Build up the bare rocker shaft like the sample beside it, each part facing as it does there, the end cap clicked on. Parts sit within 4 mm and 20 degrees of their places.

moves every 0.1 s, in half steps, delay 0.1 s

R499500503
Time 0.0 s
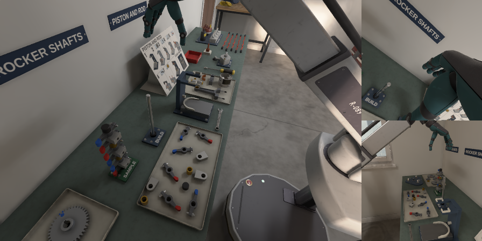C546 R488545373500600500407500536093t515490622i521603619m504605623r487605619l472601598e535510361

B500496500
B501487500
B503474500
B504462500
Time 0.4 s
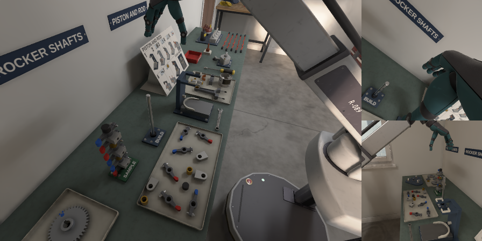C546 R489545377500600501407499536093t515490622i521603619m504605623r487605619l472601598e535510364

B504452500
B505445500
B505440500
B505439500
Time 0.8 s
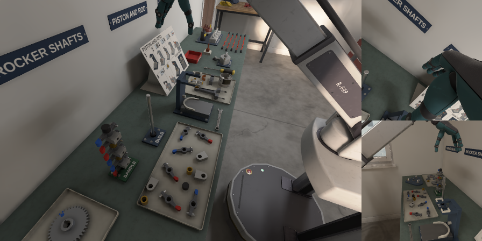C546 R495545399500600500407499536093t515490622i521603619m504605623r487605619l472601598e541510384

B505441500
B505445500
B504452500
B503462500
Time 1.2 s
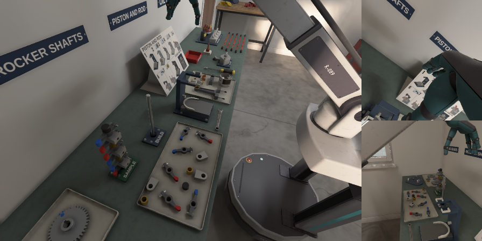C546 R502545424500600500407500536093t515490622i521603619m504605623r487605619l472601598e548510408

B503474500
B502486500
hold
hold
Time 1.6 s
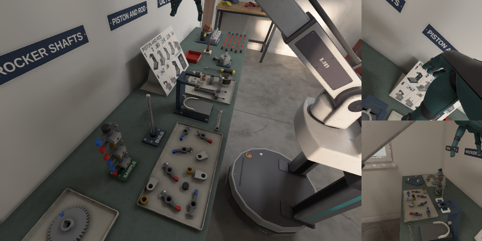C546 R504545433500600500407500536093t515490622i521603619m504605623r487605619l472601598e551510420

hold
hold
hold
Rm500499500
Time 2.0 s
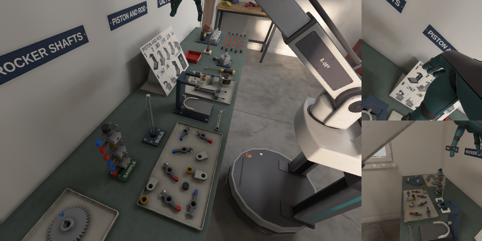C546 R504545433500600500407500536093t515490622i521603619m504605623r487605619l472601598e551510420

Ri498500500m500485501r500493502l500498501
Ri496500500m500461494r500464501l501481507
Ri495500500m501443477r501442485l504457503
Rm502450466r503440464l509440482
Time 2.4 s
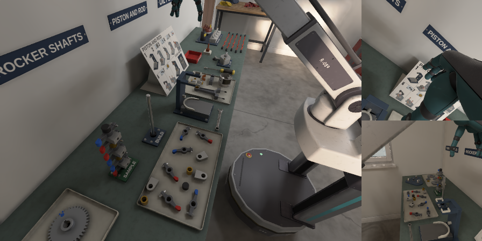C546 R504545433500600500407500536085t515490622i518603619m504576621r487581623l472589604e551510420

Rm502472471r504463462l509453467
Rr503485473
Rm501497494r501497492l502495488
Rm500499498r500499494l502498494
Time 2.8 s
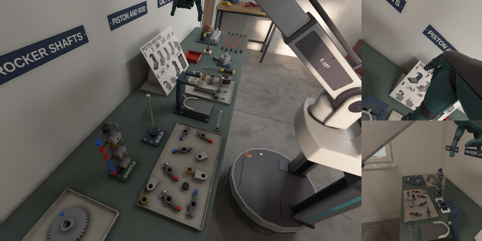C546 R504545433500600500407500536065t515490622i516603619m506537588r491532582l481533575e551510420

R504510494498496501500t500504500i500497501
R511528478496490501500t500508500i499494502
R519550462494480502500t500510500i499491503r500500499
R526570447492472501500t500510500i500490503
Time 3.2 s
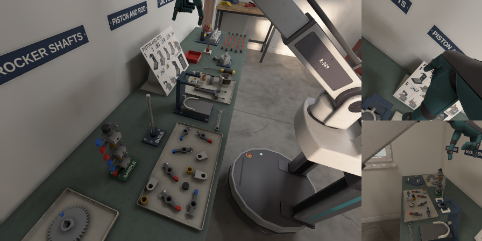C546 R506549429499600499405499530057t515496622i515599620m506536587r491531578l482532571e553512419

R533582437490468502500t500510500i500490502
R534590433489466500500t500511500i500490502
R534594433487464501500t500510500i500489501
R534596433487464501500t500507500i500494501
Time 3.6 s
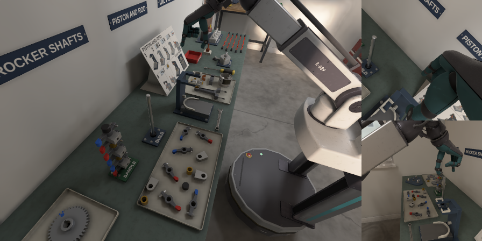C546 R513568414499600492400500506037t515509622i515586623m506536587r491531578l482532571e561529415

R532596435488464498500t500505500i500496500
R531598436488464496500t500498500i500495500m500500499r500500499
R529600439488464496500t501511498i501481498m500499496r500499496l501500498
R530602441488464496500t500497500i499500500m500499500r500500499l500501500
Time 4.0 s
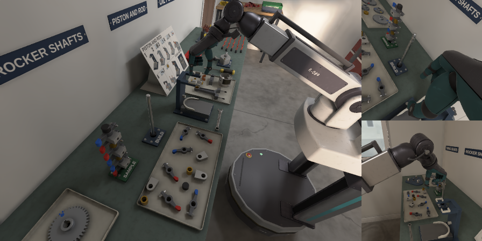C546 R520590399504599484402500479029t515513622i516578623m506536586r491531578l482532570e567548412

R527604444488464496500t500499500m500500501
R525606445487464494500t499497500r500500501
R522608446489464494500t500501500l501500501
R521608449489464494500i500501500
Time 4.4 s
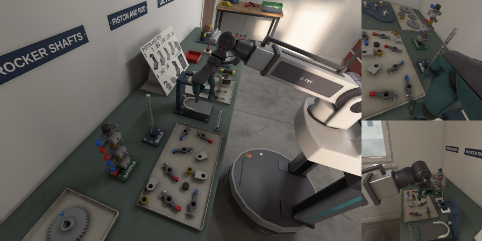C546 R527613386512597477412500453028t515515622i515579623m506536587r491531578l481533570e568568408

R518608454491466493500
R516604459491468493500
R511588468493476494500
R505564479496484495500
